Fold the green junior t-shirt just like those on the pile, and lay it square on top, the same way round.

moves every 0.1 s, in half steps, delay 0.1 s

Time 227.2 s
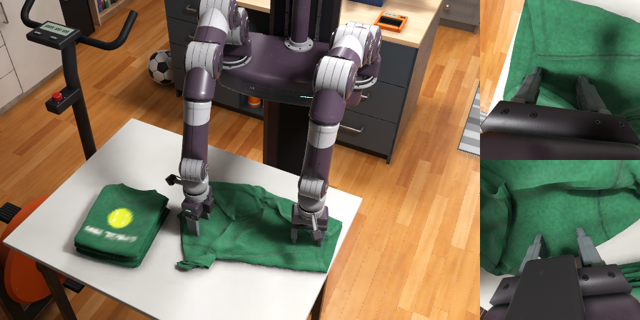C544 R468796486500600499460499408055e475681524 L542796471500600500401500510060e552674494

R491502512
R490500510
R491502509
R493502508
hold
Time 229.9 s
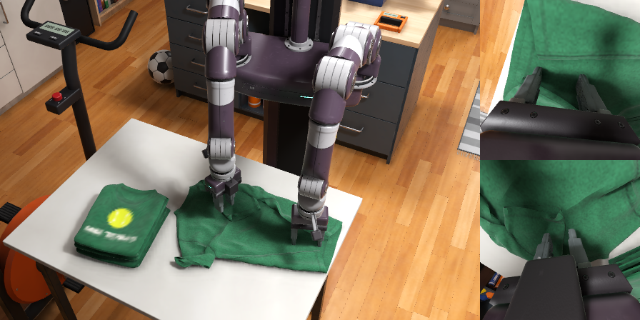C544 R486788497500600500426500433030e487669529 L542796471500600500401500510060e552674494

R498526501498504501500
R498524501
R499520503500502500500
R501510502
hold
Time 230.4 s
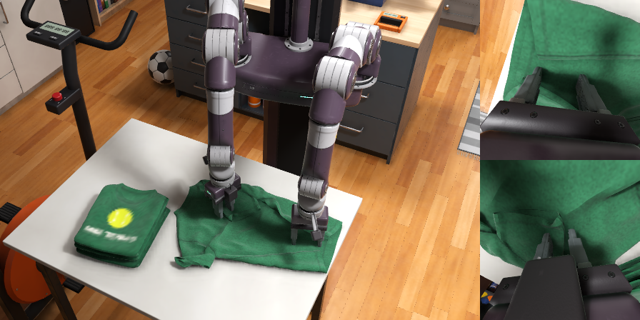C544 R485794497500600500424500435030e486674527 L541796471500600500401500510060e552674494

hold
hold
R500500500498500501470
hold
hold
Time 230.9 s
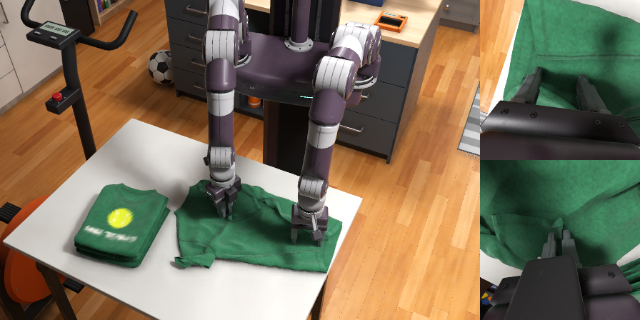C544 R485795496500600500424500435002e486675527 L541796471500600500401500510060e552674494

R499498503
hold
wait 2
R498492501500502500500
R496484500
R493480499502504499500
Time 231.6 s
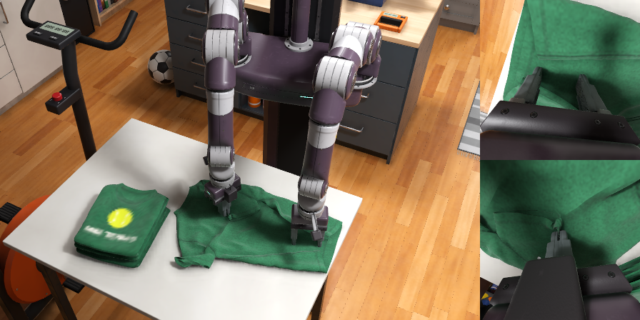C544 R485794496500600500423500436002e486674527 L541796471500600500401500510060e552674494

R492478498502504499500
R494478497500504500500
R495482498
R498490501500502500500
hold
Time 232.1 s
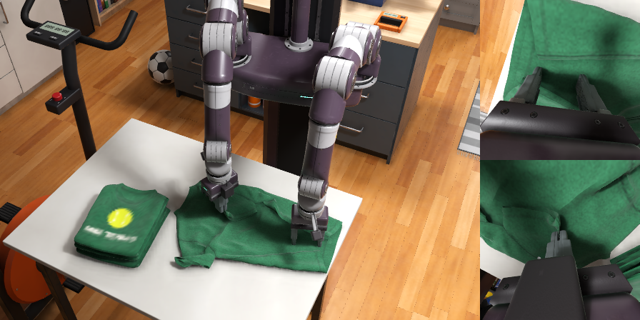C544 R483789496500600500421500438002e485670528 L541796471500600500401500510060e552674494

R500498500
hold
hold
hold
R493498499500506500500
R486498496500512500500
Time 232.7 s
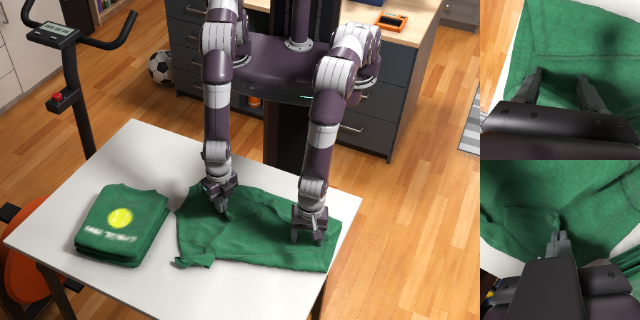C544 R483789496500600500421500438002e485670528 L541796471500600500401500510060e552674494

R478500494500516500500
R476502493500520500500
R476506493500522500500
R478508494498522501500
R481510495498520501500
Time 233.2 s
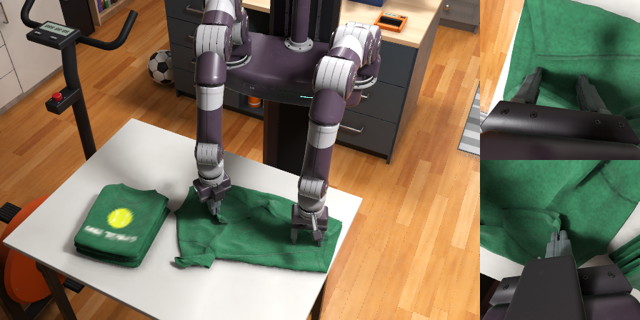C544 R478790494501600501413501451002e481672527 L541796471500600500401500510060e552674494

R485512497501516502500
R493508499
hold
hold
hold
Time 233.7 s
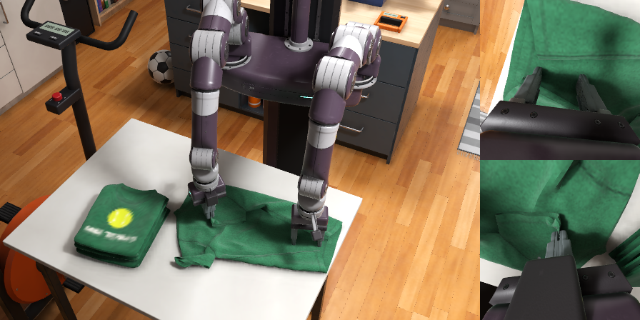C544 R474792493500600501408500461002e479674526 L541796471500600500401500510060e552674494

R495498498497506499500
R489500497497510499500
R484504495500512500500
R484506495500512500500
R484506495498512501500
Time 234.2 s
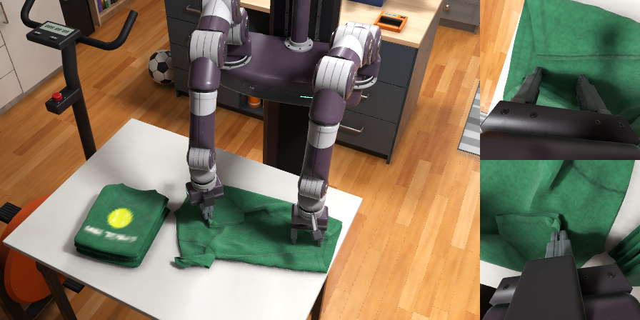C544 R472793492501600500406500467002e478675526 L541796471500600500401500510060e552674494

R490506499498508501500
R495504498
hold
hold
hold
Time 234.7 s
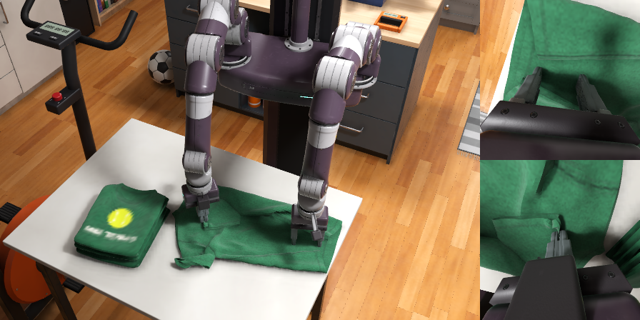C544 R470794491500600499404500472002e476677526 L541796471500600500401500510060e552674494

hold
R497490499501498502530
R494480494503494501500
R496470489502486499500
R494462485500480500500
R491462475498474501500
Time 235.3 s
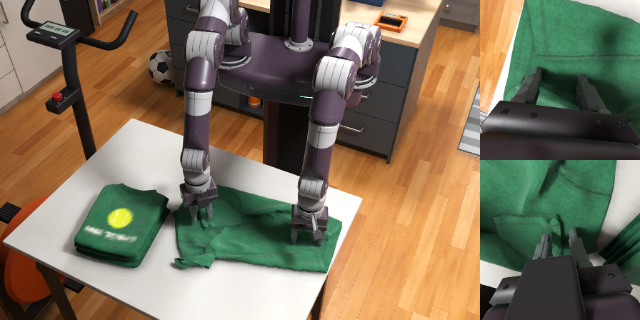C544 R469790489500600500406500465032e476675526 L541796471500600500401500510060e552674494

R488466466497470502500
R486470458497468502500
R485472453497466502500
R484480450497466502500
R483486448495466503500
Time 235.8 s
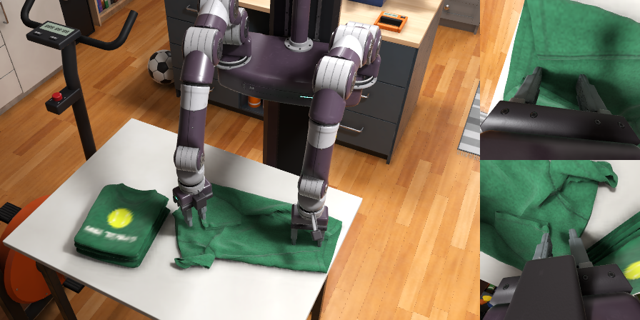C544 R466782478499600497420498440032e475672525 L541796471500600500401500510060e552674494

R485492449495466503500
R486496450493466504500
R487498452491468505500
R487500452490468506500
R487502457491470505500
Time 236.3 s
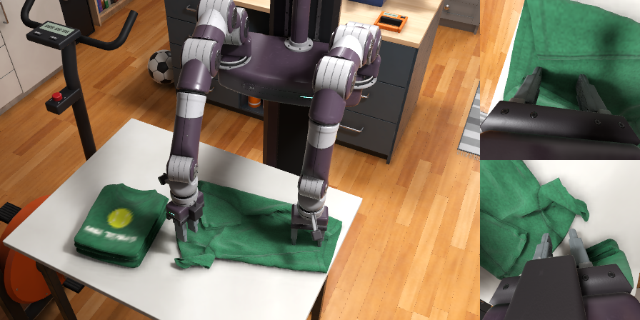C544 R462780464497600491442491419032e474677521 L541796471500600500401500510060e552674494

R489502460491474505500
R492502470493480504500
R496502480495486503500
R497500490
hold
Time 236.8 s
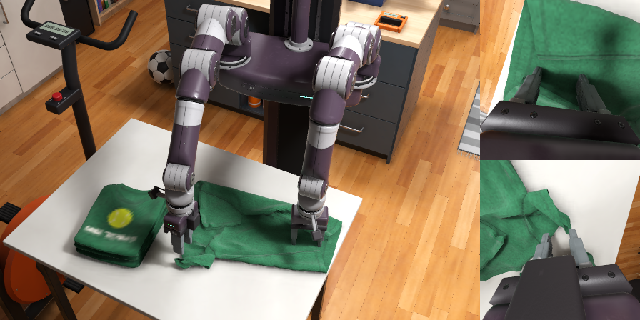C544 R459781456496599486460485410032e473683519 L541796471500600500401500510060e552674494

R501498502
hold
L501498502
R500498500 L499490503
R500500500499500498500 L498478501
R497502499 L494464501
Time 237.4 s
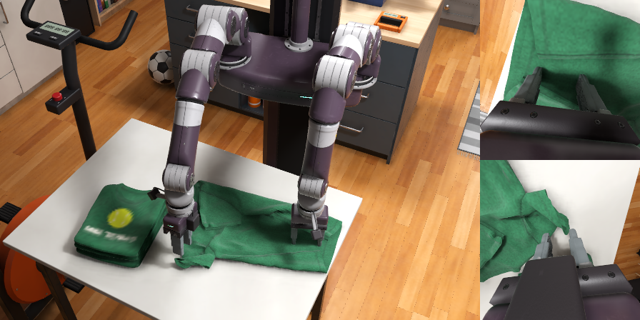C544 R459781455496599485460485410032e473683519 L541795471500600500401500510060e552674494

R496502500 L490456503500502500500
R495502498498500501500 L480462502500506500500
R496504497 L471474502500508500500
R496504497497500499500 L456480504500508500500
R496506500 L442484507500510500500
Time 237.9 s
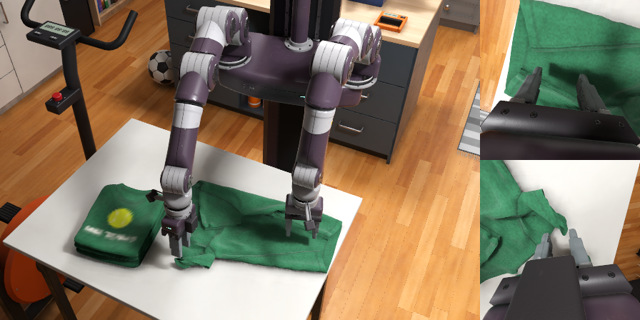C544 R458783454497599484460484410032e472685518 L536787471500600500401500515060e550667498

R496506500498500501500 L432488510500510500500
R496506500 L430492509500510500500
R496506500498500501500 L430494507500510500500
R496506500 L433500507500510500500
R498508501497500499500 L432506506501508502500
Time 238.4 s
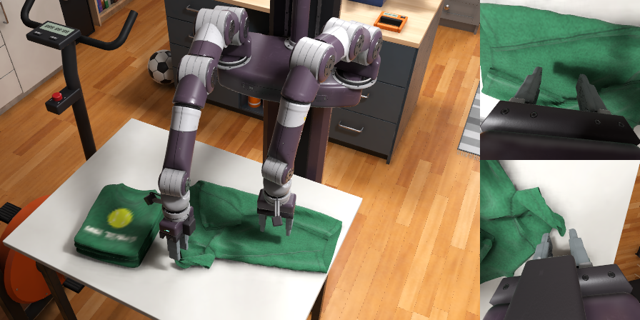C544 R457785454497598483460483410032e471687518 L518784473501600500403501524060e540667503

R498510501 L433514503501506502500
R497512499498500501500 L441518501498506501500
R497514499497500502500 L453524501498506501500
R500518500 L470528503499506503500
R501522502497500502500 L486534503
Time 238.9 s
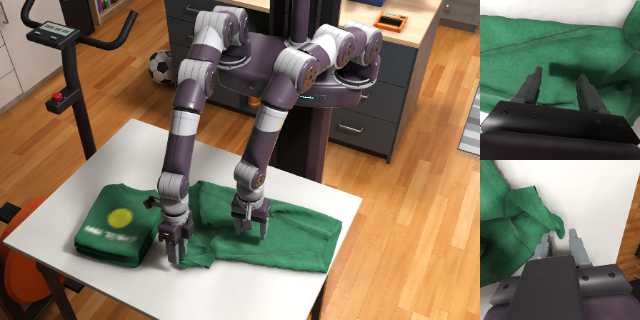C544 R455789453496598481460481410032e471690518 L502789473501600500405501530060e531676506

R503518501 L496532500
R503514501 L500526500
R503508501 L501512502
L502504503500500500500
hold
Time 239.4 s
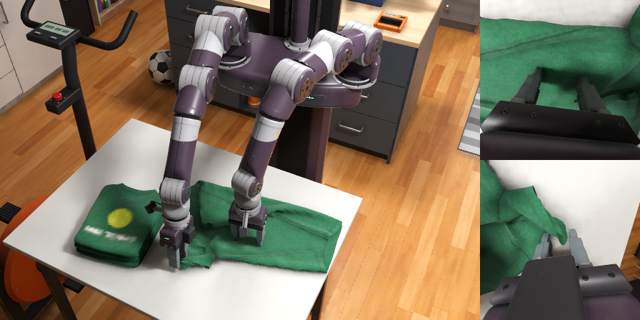C544 R456793453496598480460480411032e471694518 L501796473500600500405500531060e529683505

hold
hold
hold
L503498501
hold
L503498501
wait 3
L501500502
L501502502
L503502501
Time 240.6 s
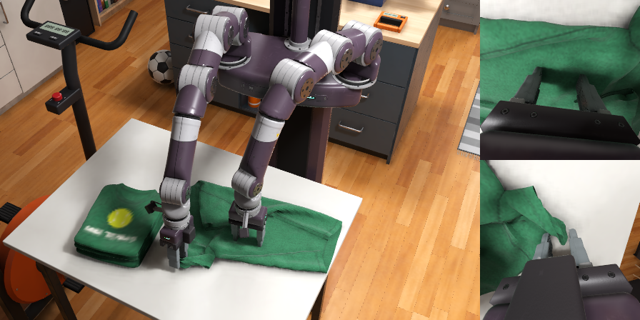C544 R456793453496598480460480411032e471694518 L501796473500600500405500531060e529684505

L503502501
hold
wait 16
R501498502500500500468
hold
hold
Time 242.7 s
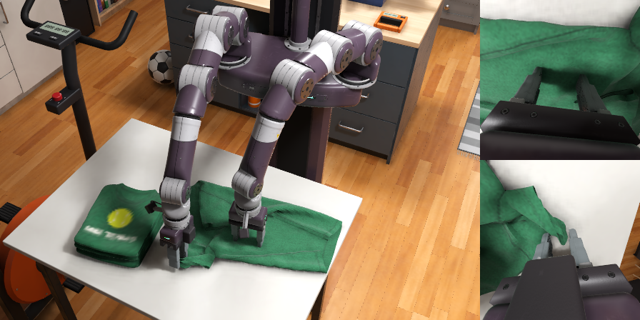C544 R456793453496598480460480411027e471694518 L501796473500600500405500531060e529684505

hold
hold
hold
R503494496497492502500
R503492489494484506500
R505490484491476509500
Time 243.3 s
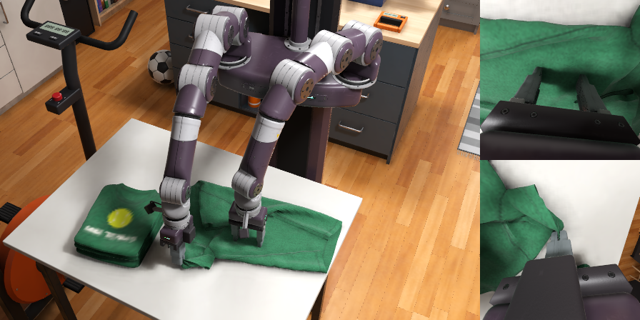C544 R456793452496597478464478410003e471694518 L501796473500600500405500531060e529684505

R507490480488470511500
R509492479488468511500
R511494478489468513500
R511498478490466515500
R511502478492468514500
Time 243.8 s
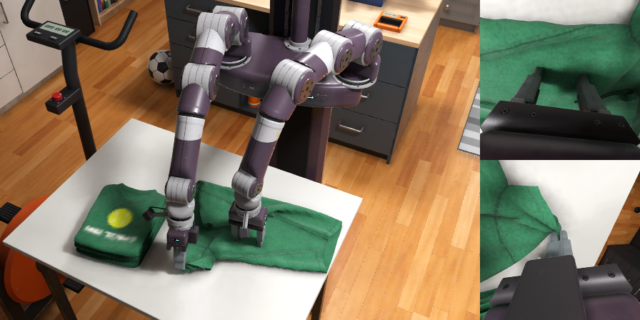C544 R458791446493594467492467406003e473693518 L501796473500600500405500531060e529684505

R509502483492474511500
R508502489493480508500
R505500493496488505500
hold
hold
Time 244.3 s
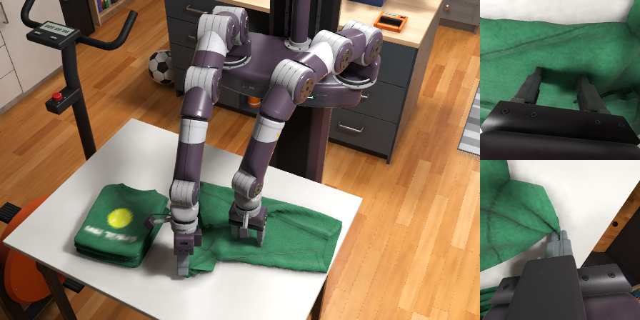C544 R459792443492592461513462408003e474695518 L501796473500600500405500531060e529684505

hold
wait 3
R501494502 L504496503500500500490
R502492503 L505488502500500500490
R502488503503502501500 L507478501500500500490
R503484505504502500500 L509472500500500500490
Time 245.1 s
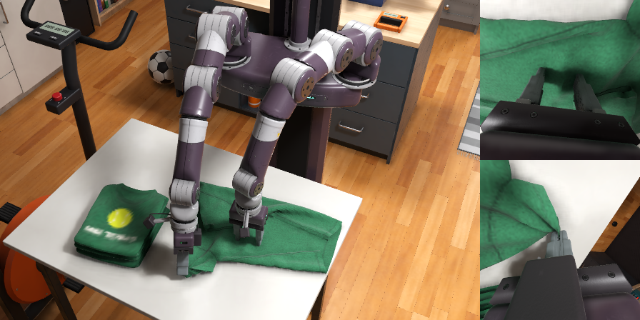C544 R459791443492592461512462408003e474694518 L501795473500600500405500531047e529683505

R505482504504502500500 L514468497500498500490
R504482507504502500500 L519468497
R504480507505502497500 L524470494500498500500
R505480509505502497500 L533474493500494500500
R506480510505504497500 L543478490500492500500
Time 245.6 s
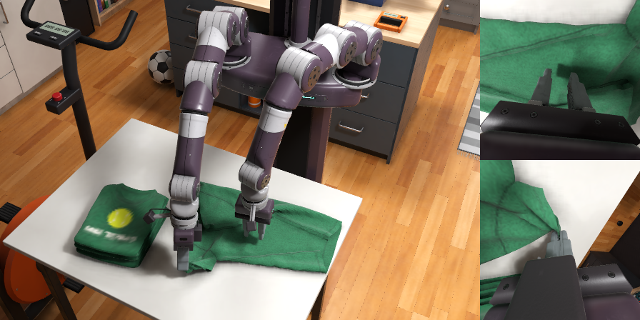C544 R460787444493594466510466406003e474691518 L506787472500600500404500529030e532675505

R507480512505504497500 L551480488500492500500
R506480515505504497500 L558484489500492500500
R506480515507504496500 L563488486499490498500
R508480518510506497500 L563494481501490497500
R509478520510508497500 L562498479502492499500
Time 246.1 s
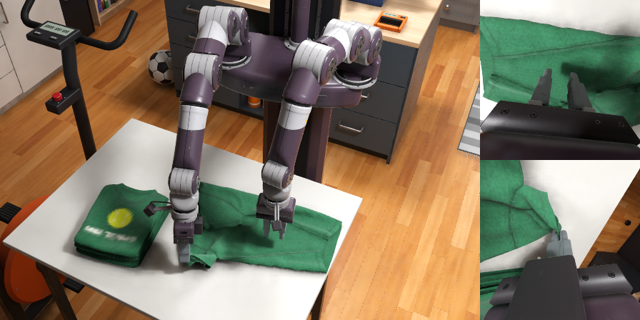C544 R461782447494595471505471404003e475686518 L520783468500600499402500521030e540669501

R510478526509510495500 L565504480500492500500
R512478530510510494500 L565506477500492500500
R512480534511510496500 L563508477499494498500
R513482536511512496500 L555510479499494498500
R515486540511514496500 L542514486499494498500
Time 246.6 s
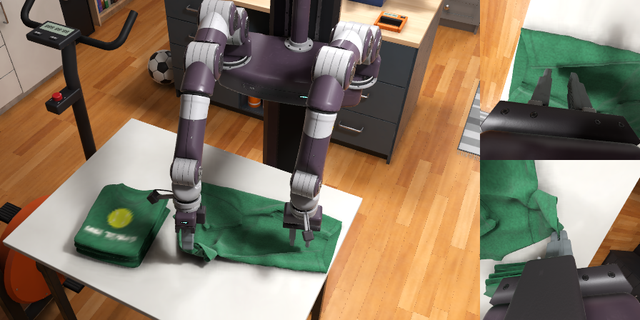C544 R464777454495598480495479402003e476679520 L537785462500600500401500514030e551669496

R517488543512514493500 L532516491500494500500
R519492551513518495500 L522520495
R520494557513522495500 L518524495
R523494563513524495500 L512528498497498499500
R525496566513524495500e509482520 L509524500e500516496
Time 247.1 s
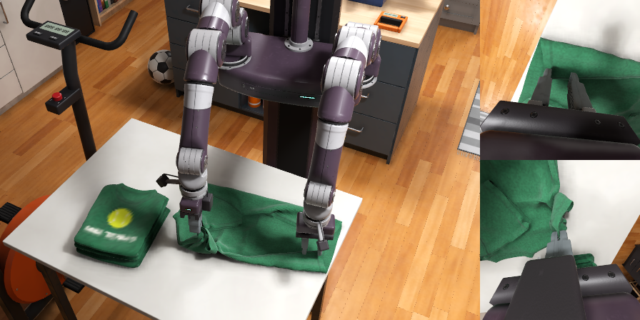C544 R468775467498600491478490403003e478671523 L544791459500600501401500511030e556673493

R524498564511524496500 L505518502500498500500
R522500561510522497500 L503510501
R522506561508522498500 L501506502
R524510560508522498500 L500504500
R523512558509524500500 L499504503
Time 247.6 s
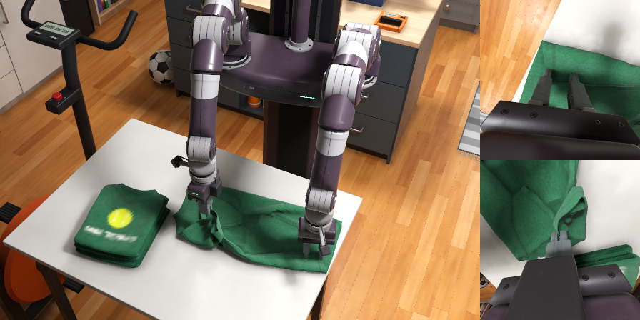C544 R474776483499600499458499409003e480666528 L545795459500600500400500510030e556677491

R522514556507522501500
R520518553504520500500 L501500502
R519522551502520499500
R517526548502518499500
R516526541500518500500 L499500503
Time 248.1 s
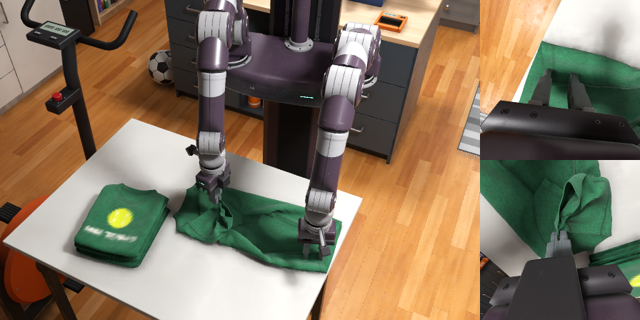C544 R480781497500600503441503419003e483664531 L545796459500600500400500510030e556678491

R513526532500514500500
R510526526500512500500
R507524521500510500500 L501500502
R504522516
R503518510498504501500
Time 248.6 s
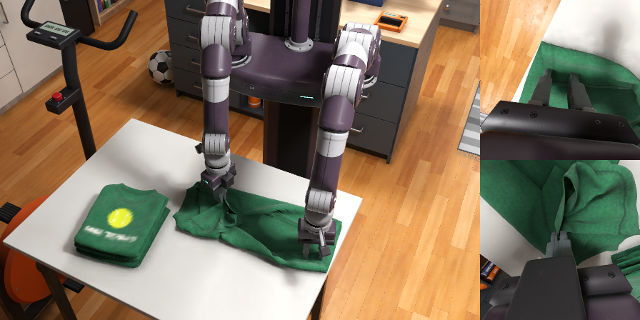C544 R482789504500600504432503427003e484667531 L545796459500600500400500510030e556678491

R502514508
R501506506500502500500
hold
hold
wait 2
R500496504500498500500
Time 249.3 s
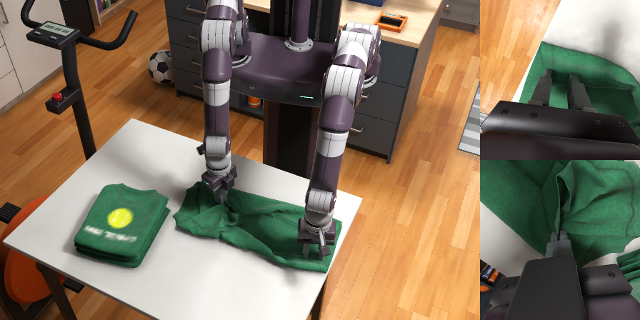C544 R483791505500600503431503428003e484670530 L545796459500600500400500510030e556678491

R499494510500496500500
R497492515500494500500
R496492518500492500500
R497494520500492500500
R497498520502492499500
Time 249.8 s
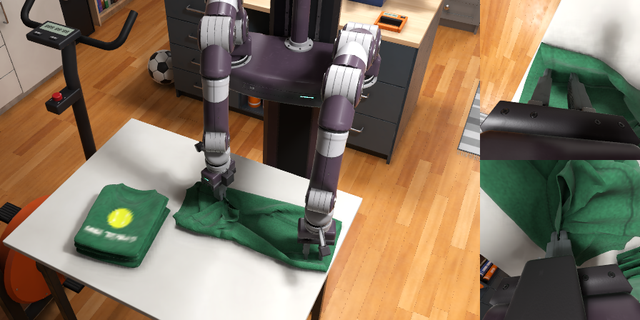C544 R482790508500600503435502424003e484668532 L545796459500600500400500510030e556678491

R497502520502490499500
R499506519500490500500
R500508516500492500500
R500506512
R499502507500498500500
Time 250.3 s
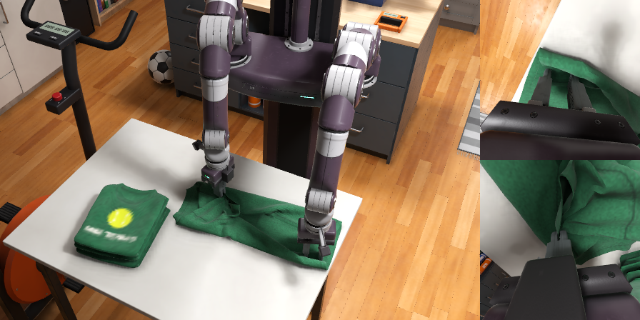C544 R481791513500600504441503419003e483668533 L545796459500600500400500510030e556678491

hold
R499500503
hold
hold
hold
R501500497
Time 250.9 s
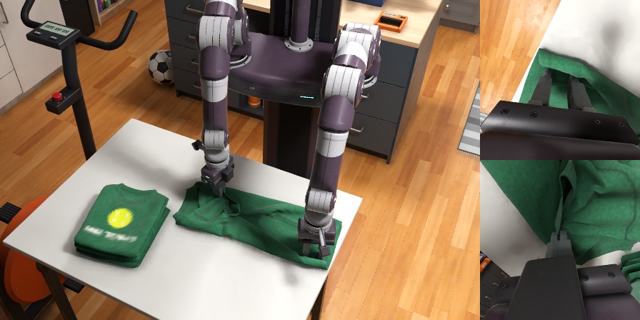C544 R481792513500600504441503419003e483668533 L545796459500600500400500510030e556678491

R502504495497502499500
R502506495497504499500
R502506495500504500500
R501502497500504500500
R500500500
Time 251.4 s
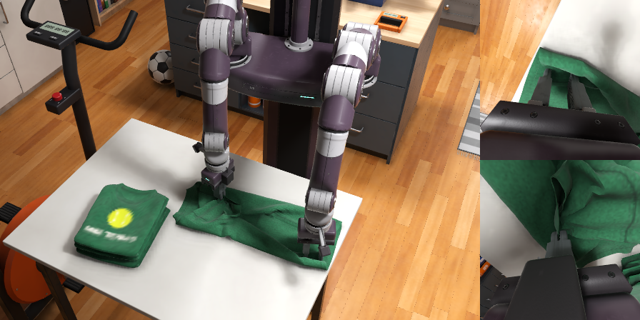C544 R481793512500600504439503421003e483670532 L545796459500600500400500510030e556678491

hold
hold
hold
R501498506500500500523 L500492504
R503496510 L503486510
R507488517500504500500 L508480518
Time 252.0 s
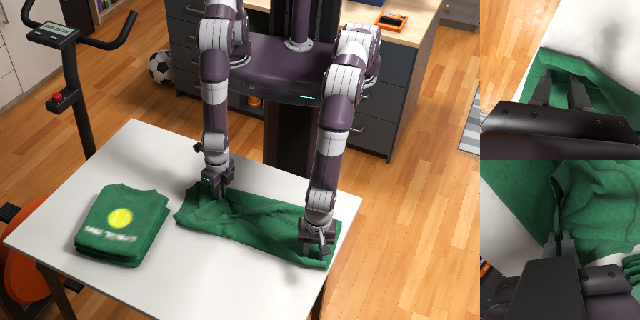C544 R481793512500600503439503421024e483670532 L545795459500600500400500510030e556678491

R512478521500506500500 L512476525
R515466519498510501500 L512472521
R519458510497514502500 L510468513500498500500
R523456504496516500500 L507468508
R525456500497516499500 L504468503500498500500
